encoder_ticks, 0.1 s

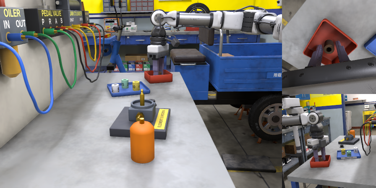R joints 93 92 -87 94 -87 93 -153, 617 -389 28, 1 1 -100, 44 90 1, 36. Torso joints 498. Camera 643 675 266, 4 -96 -29, -100 -4 -2
3106,3097,1061,3113,1059,3103,309,36,498

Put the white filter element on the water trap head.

3106,3106,1069,3111,1068,3111,308,36,498
